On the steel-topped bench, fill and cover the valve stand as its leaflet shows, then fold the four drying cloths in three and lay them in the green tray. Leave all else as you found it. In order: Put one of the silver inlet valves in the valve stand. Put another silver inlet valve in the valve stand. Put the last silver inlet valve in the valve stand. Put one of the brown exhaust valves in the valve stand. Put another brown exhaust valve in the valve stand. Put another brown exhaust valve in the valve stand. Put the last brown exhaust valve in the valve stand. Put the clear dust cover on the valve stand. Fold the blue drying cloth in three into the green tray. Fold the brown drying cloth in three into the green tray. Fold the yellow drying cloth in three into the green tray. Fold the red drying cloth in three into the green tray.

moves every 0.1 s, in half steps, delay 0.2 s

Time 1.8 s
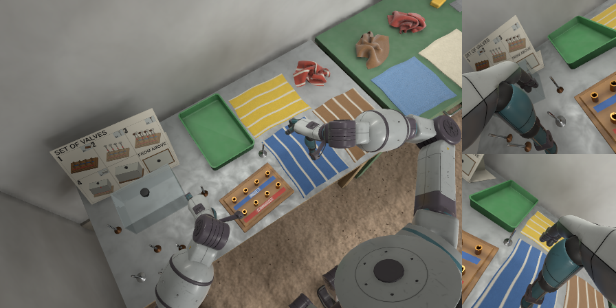C565 R552767386500600501441500581119t521486652i530630654m506630655e672757386 L460773318500600499558500419119t522514652i530370654m506370654e426763203

hold
B496500500
B485500500
B470500500
B455500500
B444500500
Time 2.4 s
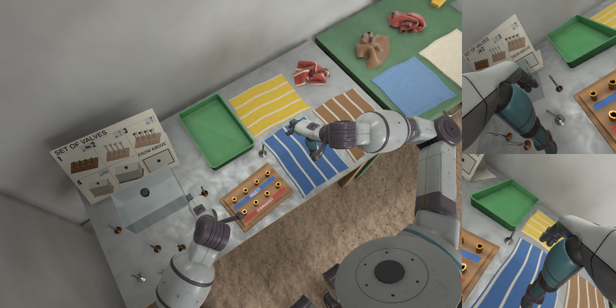C565 R554768383501600500441500581119t521486652i530630654m506630655e675757382 L462774315500600499558499419119t522514652i530370654m506370654e429763199

B437500500
B435500500
B437500500
B443500500
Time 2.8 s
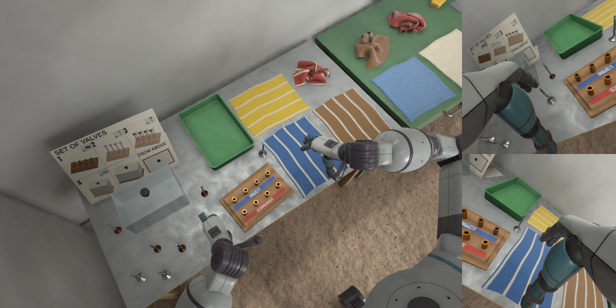C565 R569767362500600501441500581119t521486652i530630654m506630655e689757362 L477773295500600499558500419119t522514652i530370654m506370654e443763179

B454500500
B467500500
B483500500
hold
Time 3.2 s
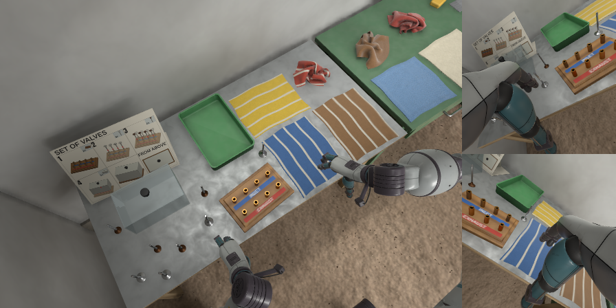C565 R581766346500600501441499581119t521486652i530630654m506630655e701757346 L489772278499600500558500419119t522514652i530370654m506370654e455763163

hold
hold
hold
hold
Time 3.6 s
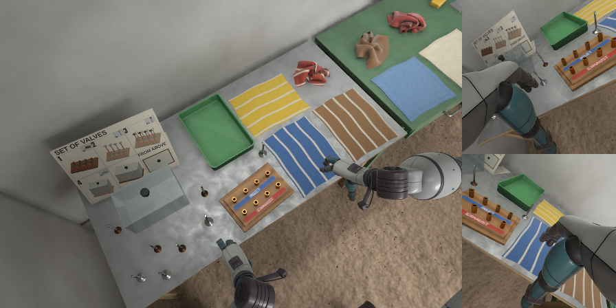C565 R581768346500600500441500581119t521486652i530630654m506630655e702757345 L489773278500600499558499419119t522514652i530370654m506370654e455763162

hold
hold
hold
hold
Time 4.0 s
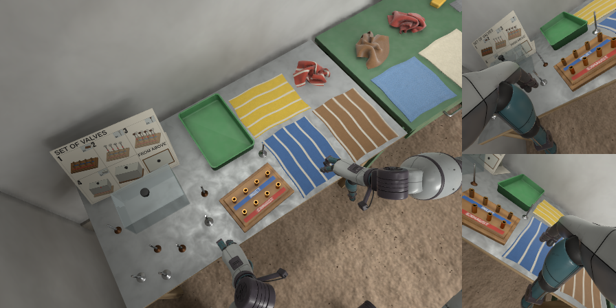C565 R581767346500600501441499581119t521486652i530630654m506630655e702757345 L489773278500600499558500419119t522514652i530370654m506370654e455763162

hold
hold
R497502500
R490504501497500503500
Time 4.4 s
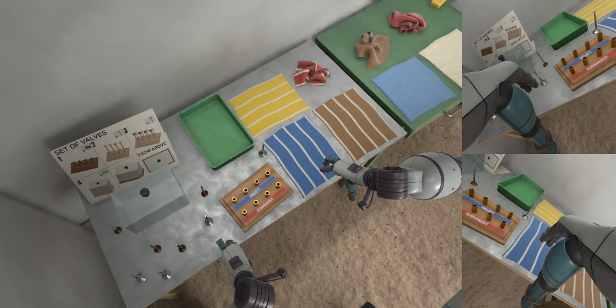C565 R581767346500600501441500581119t521486652i530630654m506630655e702757345 L489773278500600499558500419119t522514652i530370654m506370654e455763162

R480508503494500506500e499496501
R472510506493498510500e500492500
R462512510492498511500e499490501
R453518510489500514500e497492503
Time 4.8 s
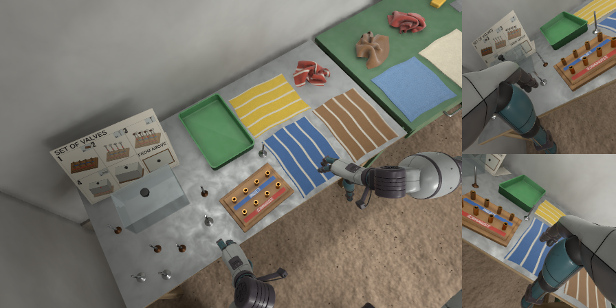C565 R577768346497600498441500581119t521486652i530630654m506630655e701756345 L489773278500600499558500419119t522514652i530370654m506370654e455763162

R446520511486500520500e496490501
R441524514483500523500e499490501
R436524519482502524500e497486503
R434526521480502526500e497484503
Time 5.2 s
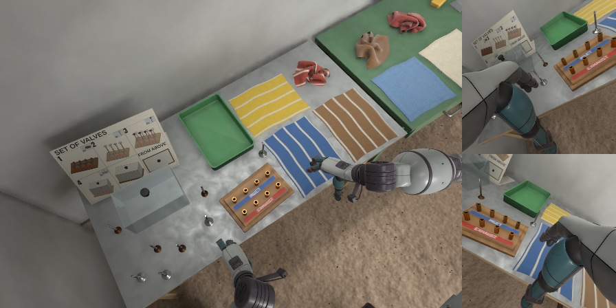C565 R567772348486598488441501580119t521486652i530630654m506630655e700754346 L489773278500600499558500419119t522514652i530370654m506370654e455764162

R432526526479504530500e499484501
R434526533477506531500e499484501
R438526537476508533500e499484501
R441524543477510534500e499484501
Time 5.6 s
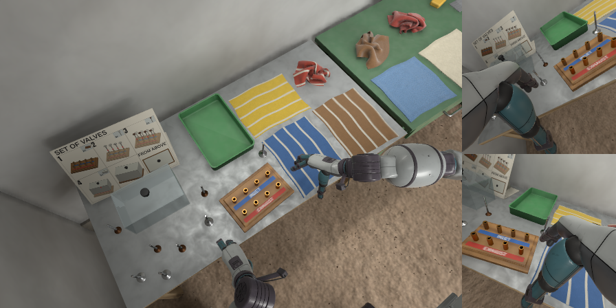C565 R552777352469591475442503581119t521486652i530630654m506630655e698751347 L489773278500600499558500419119t522514652i530370654m506370654e455764162

R446524551477512537500e503482500
R455522557477514537500e503482500
R463518565479514535500e503482500
R473516569479516535500e503482500
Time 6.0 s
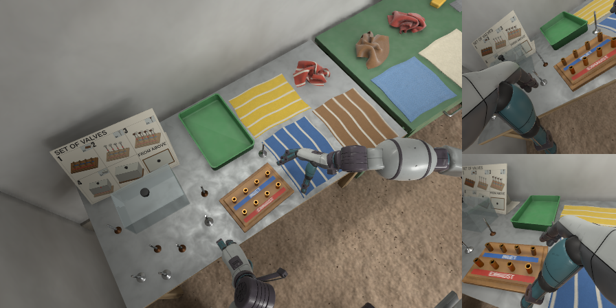C565 R540781361447577464447504585119t521486652i530630654m506630655e698747347 L489773278500600499558500419119t522514652i530370654m506370654e455763162

R482512575480516534500e500484500
R493510578483516534500e500484500
R500506579486516534500e500482500
R510506578487516533500e503482500
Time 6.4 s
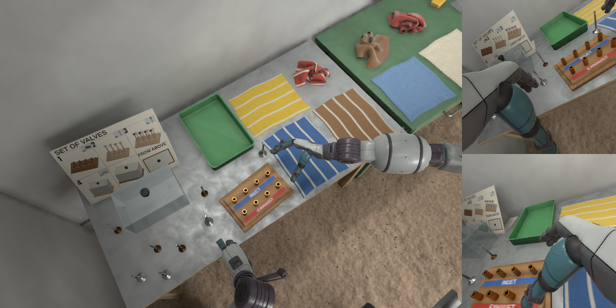C565 R535782376428557460454504589119t521486652i530630654m506630655e697743348 L489773278500600500558500419119t522514652i530370654m506370654e455763162

R517502576487514530500e504486499
R523498573490512527500e504490499
R526494571494512525500e501490501
R528496562496510521500e500490497
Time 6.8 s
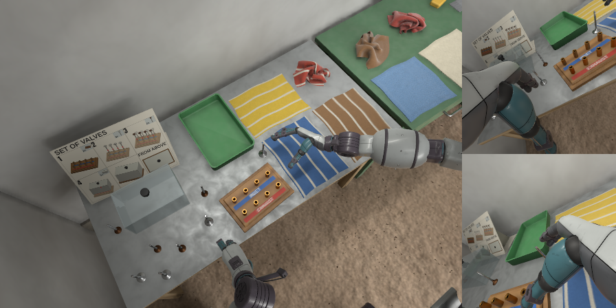C565 R537782391415537464462503592119t521486652i530630654m506630655e698739348 L489773278500600500558500419119t522514652i530370654m506370654e455763162

R527494555496508518500
R526492548497508517500
R521494538497506514500
R520500528499504510500e504502499
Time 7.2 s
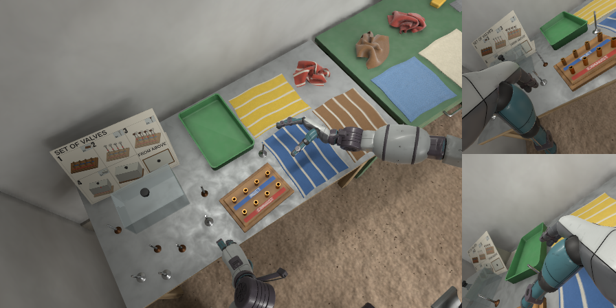C565 R541779402408524468467501594119t521486652i530630654m506630655e697737348 L489773278500600499558500419119t522514652i530370654m506370654e455763162

R513496518499504507500e500492500
R506498508500502503500e500498500
hold
hold
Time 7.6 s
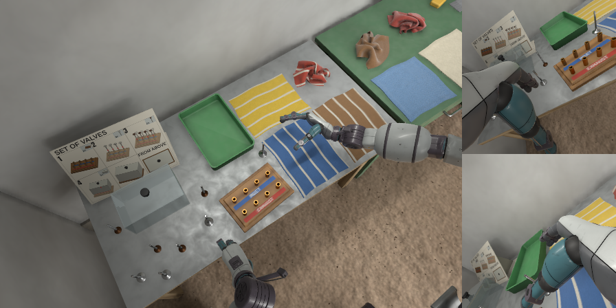C565 R544779406407519470469500595119t521486652i530630654m506630655e698737347 L489773278500600499558500419119t522514652i530370654m506370654e455764162

hold
hold
R497504500t500501500i500499500m500499500
R493508499t500504501i500496501m500495500
R487514496t500508501i500492501m500492500
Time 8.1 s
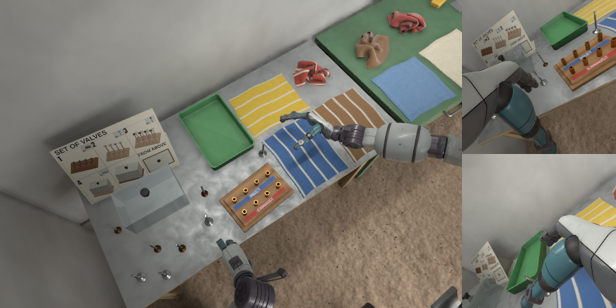C565 R544779406407519470469500595119t521487652i530629654m506630654e698737348 L489773278500600499558500419119t522514652i530370654m506370654e455763162

R484518496t500510501i500490501m500489500
R484522496t500511500i500489500m500489500
R484520496t500511500i500490500m500489500
R483520494t500511500i500490500m500489500
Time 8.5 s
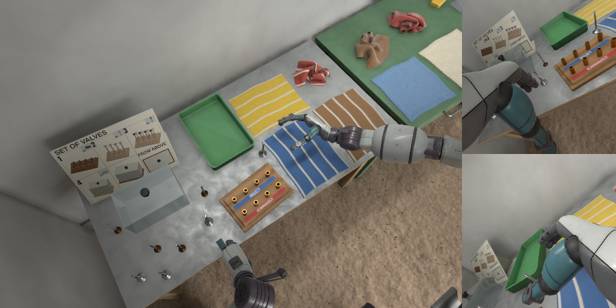C565 R541782405407519470469500595100t522497653i530618655m506619654e696740348 L489773278500600499558500419119t522514652i530370654m506370654e455763162

R483520494t500511500i500490500m500489500
R483520494t500511500i500489500m500489500
R484520496t500511500i500489500m500489500
R484520496t500511500i500489500m500489500e484512504
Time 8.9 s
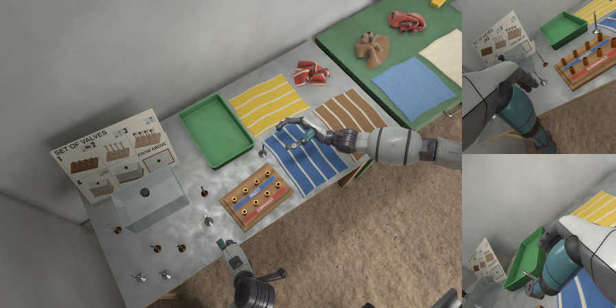C565 R538786404407519470469500595074t522511653i530605655m506605654e693744349 L489773278500600499558500419119t522514652i530370654m506370654e455763162

R484520496t500510500i500489500m500488500e484510504
R483520494t500509500i500489500m500488500e484512504
R483520494t500509500i500494500m500495500e486514503
R484520496t500502500i500496500m500496500e486512503
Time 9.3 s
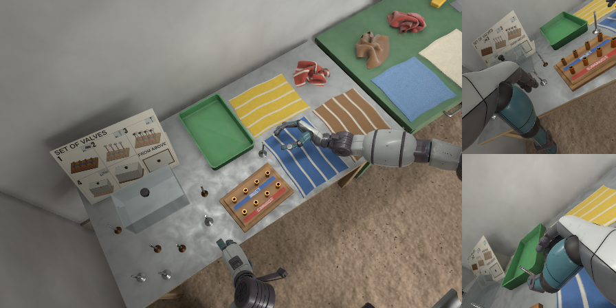C565 R535790403407519470469500595048t522523653i530591655m506591655e690746350 L489773278500600499558500419119t522514652i530370654m506370654e455764162

R484520496t500502500i500498500e482510504
R483520494i500497500m500499500
R480518494t500507499i500494499m500497499
R483520494t500502500i500500499m500499500
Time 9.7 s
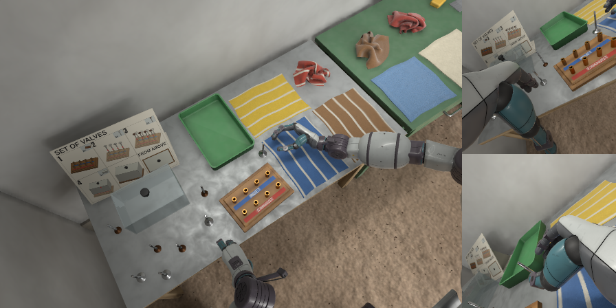C565 R531794402407519470469500595040t522527653i530587655m506587655e687748351 L489773278500600499558500419119t522514652i530370654m506370654e455763162

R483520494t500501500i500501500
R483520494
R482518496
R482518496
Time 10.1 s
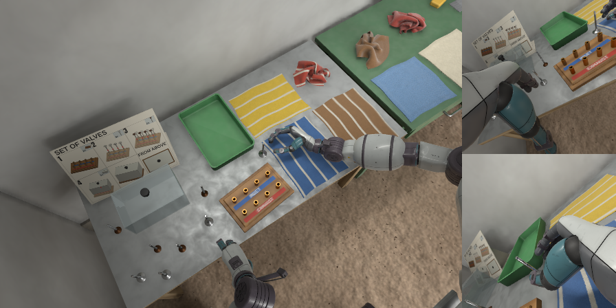C565 R528798401407519470469500595037t522529653i530586655m506586654e683751351 L489773278500600499558500419119t522514652i530370654m506370654e455763162

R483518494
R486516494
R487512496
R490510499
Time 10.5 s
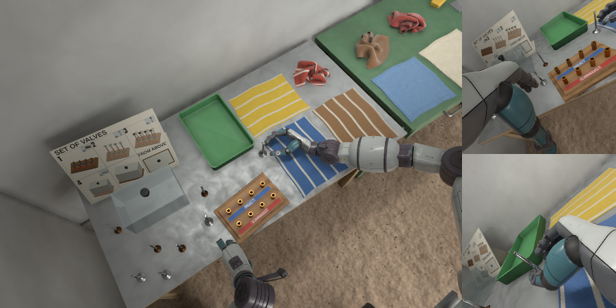C565 R524802400407519470469500595037t522529653i530586655m506586654e680753352 L489773278500600499558500419119t522514652i530370654m506370654e455763162

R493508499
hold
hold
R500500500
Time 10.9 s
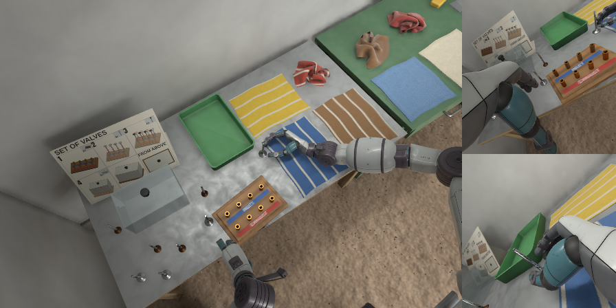C565 R523803400407519470469500595037t522529653i530586655m506586654e678754352 L489773278500600499558500419119t522514652i530370654m506370654e455763162

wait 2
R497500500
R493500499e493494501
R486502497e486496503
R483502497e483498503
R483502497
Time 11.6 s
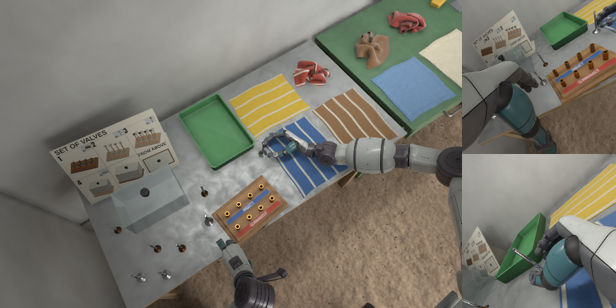C565 R522803400407519470469500595037t522529653i530586655m506586654e677753352 L489773278500600499558500419119t522514652i530370654m506370654e455763162

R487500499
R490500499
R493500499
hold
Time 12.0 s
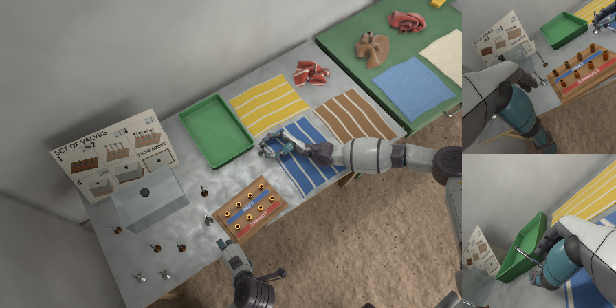C565 R519804399407519470469500595037t522529653i530586655m506586654e674754352 L489773278500600499558500419119t522514652i530370654m506370654e455763162

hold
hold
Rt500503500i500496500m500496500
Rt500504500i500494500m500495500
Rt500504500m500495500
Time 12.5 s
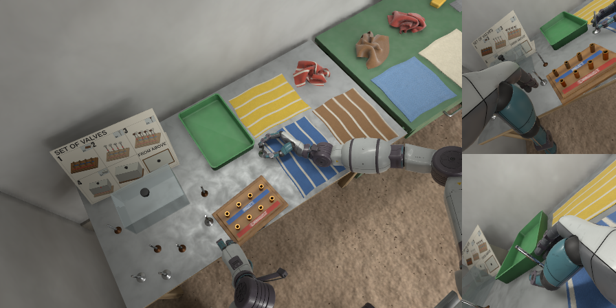C565 R518804399407519470469500595036t522529653i530586655m506586655e674754353 L489773278500600499558500419119t522514652i530370654m506370654e455763162

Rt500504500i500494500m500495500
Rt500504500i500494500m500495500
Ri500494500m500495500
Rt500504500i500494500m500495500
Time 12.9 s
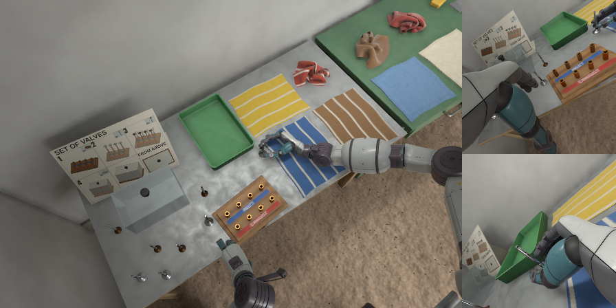C565 R518804399407519470469500595024t522534653i530578655m506579655e674754353 L489773278500600499558500419119t522514652i530370654m506370654e455763162

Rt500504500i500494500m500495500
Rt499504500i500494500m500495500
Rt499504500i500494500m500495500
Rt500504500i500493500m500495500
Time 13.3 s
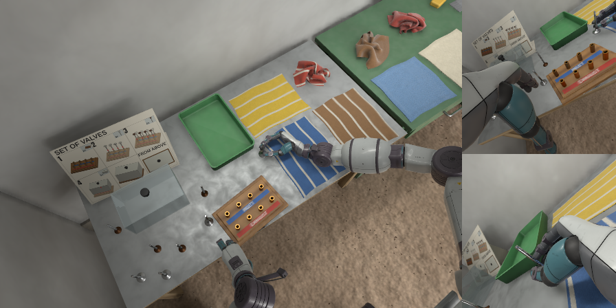C565 R518804399407519470469500595013t522539653i530571655m506573655e674754353 L489773278500600499558500419119t522514652i530370654m506370654e455763162

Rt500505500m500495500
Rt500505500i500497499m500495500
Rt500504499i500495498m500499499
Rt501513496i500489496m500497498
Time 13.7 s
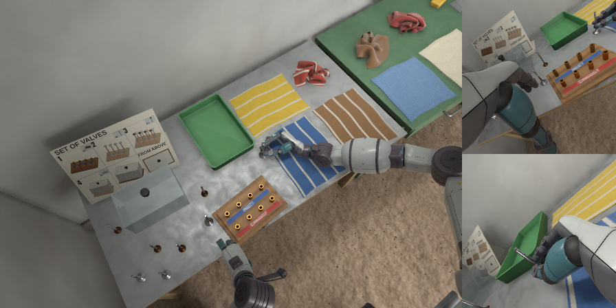C565 R518804399407519470469500595005t521542654i530567656m506567655e674754353 L489773278500600499558500419119t522514652i530370654m506370654e455763162

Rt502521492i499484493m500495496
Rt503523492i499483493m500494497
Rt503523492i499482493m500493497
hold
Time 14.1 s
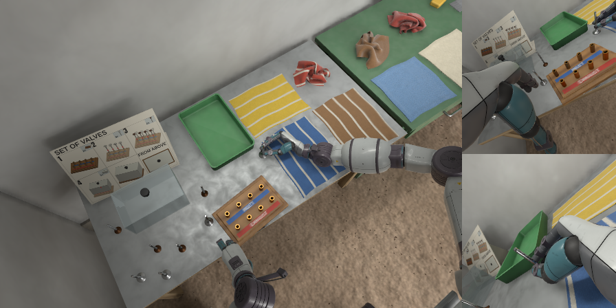C565 R518804399407519470469500595002t521544653i529565655m506567653e674754353 L489773278500600499558500419119t522514652i530370654m506370654e455763162

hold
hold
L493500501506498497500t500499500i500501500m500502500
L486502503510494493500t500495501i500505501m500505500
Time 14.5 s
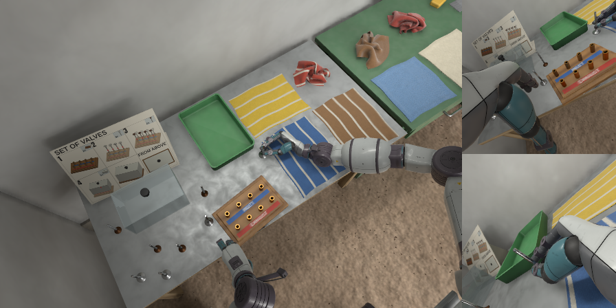C565 R518804399407519470469500595001t522543653i532565655m505566654e674754353 L489773278500600499558500419119t522514652i530370654m506370654e455763162

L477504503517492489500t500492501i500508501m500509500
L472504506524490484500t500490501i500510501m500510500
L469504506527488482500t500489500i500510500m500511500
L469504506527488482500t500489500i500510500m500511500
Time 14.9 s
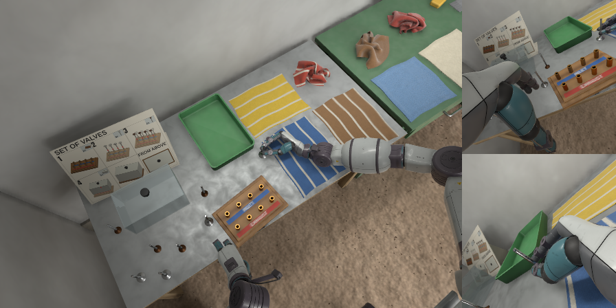C565 R518804399407519470469500595001t522543653i532564655m505566654e674754353 L485773279507599510562504422107t522506653i530379655m506378654e456764154

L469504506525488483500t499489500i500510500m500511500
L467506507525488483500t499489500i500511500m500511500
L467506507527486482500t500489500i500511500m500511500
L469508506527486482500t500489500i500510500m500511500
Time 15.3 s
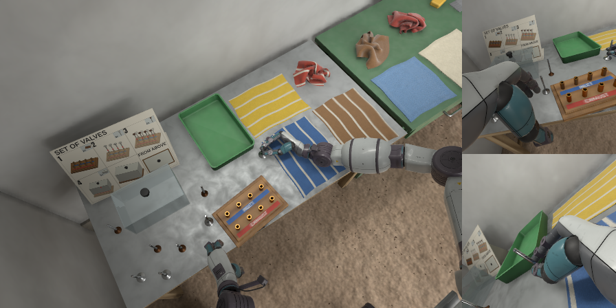C565 R518804399407519470469500595001t522543653i532564655m505566654e674754353 L480774281517594528569509428080t521492653i530392655m506392654e459764142

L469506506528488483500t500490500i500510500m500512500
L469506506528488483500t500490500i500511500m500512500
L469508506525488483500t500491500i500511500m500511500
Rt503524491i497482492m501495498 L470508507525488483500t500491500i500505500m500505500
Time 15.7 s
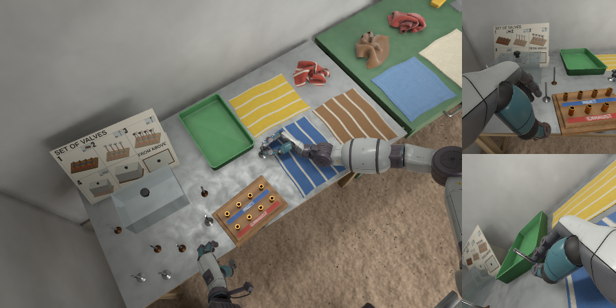C565 R518804399407519470469500595001t522543653i532564655m505566654e674754353 L474775283525585547577512437054t521480653i530405655m506406654e462762130

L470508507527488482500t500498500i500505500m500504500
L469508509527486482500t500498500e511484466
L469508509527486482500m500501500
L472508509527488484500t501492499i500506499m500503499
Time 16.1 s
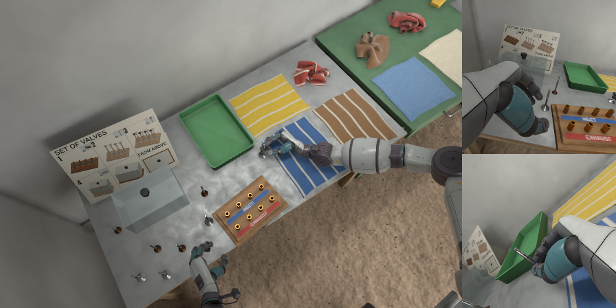C565 R518803399407519470469500595001t521543653i527565655m506566654e674754353 L468776286530572563583512446041t521474653i530413655m506413654e465760123

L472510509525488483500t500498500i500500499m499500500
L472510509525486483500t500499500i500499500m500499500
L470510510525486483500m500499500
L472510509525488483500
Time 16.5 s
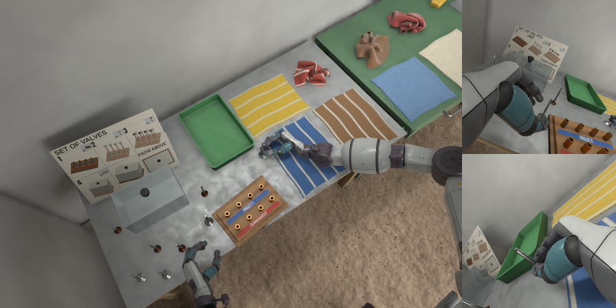C565 R518803399407519470469500595001t521544653i527565655m506566654e674754353 L462776288531556577589511456035t522470653i530415654m505414654e467760119

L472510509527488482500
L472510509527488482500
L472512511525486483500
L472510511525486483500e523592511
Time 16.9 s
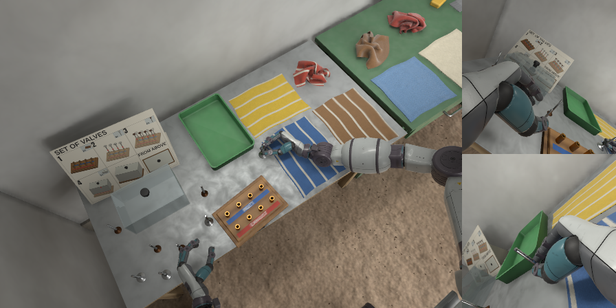C565 R518803399407519470469500595001t521544653i527565655m506566654e674753353 L456777290530537588593507465037t521471653i530413655m506413654e469768119

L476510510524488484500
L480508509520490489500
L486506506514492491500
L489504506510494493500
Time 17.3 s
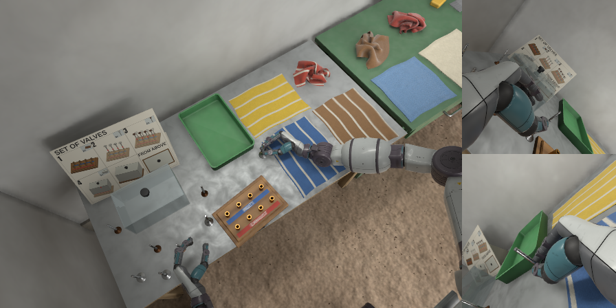C565 R518803399407519470469500595001t521544653i527565655m506566654e674754353 L451778292526519595596502473037t521471653i530413655m506413654e473785121

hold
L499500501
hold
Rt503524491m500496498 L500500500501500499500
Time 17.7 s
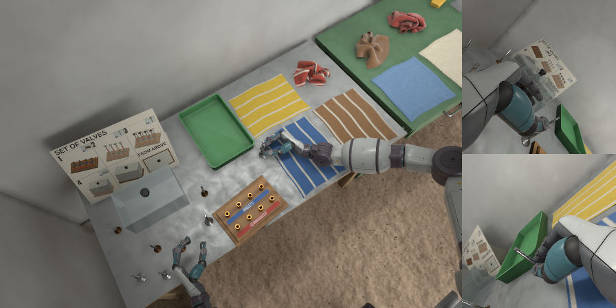C565 R518803399407519470469500595001t521544653i527565655m506566654e674754353 L450779293524515596597500475037t521471653i530413655m506413654e476791123

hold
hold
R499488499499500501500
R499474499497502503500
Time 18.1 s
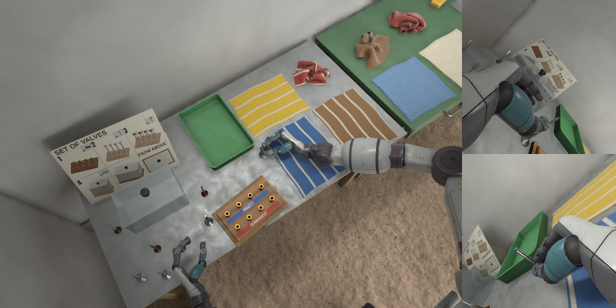C565 R518803399407519470469500595001t521544653i527565655m506566654e674754353 L450779293524514596597500475037t521471653i530413655m506413654e476792123

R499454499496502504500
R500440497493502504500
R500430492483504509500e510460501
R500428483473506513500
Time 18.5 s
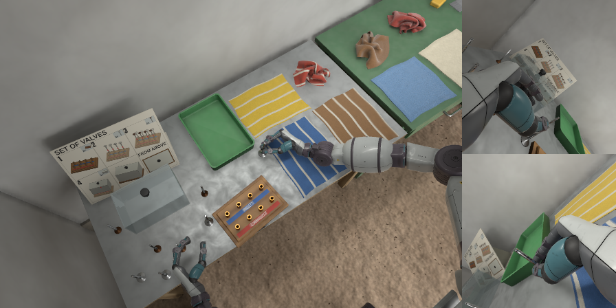C565 R518796398406516470470502595001t520544653i527565655m506566654e676750353 L450779293524514596597500475037t521471653i530413655m506413654e476792123

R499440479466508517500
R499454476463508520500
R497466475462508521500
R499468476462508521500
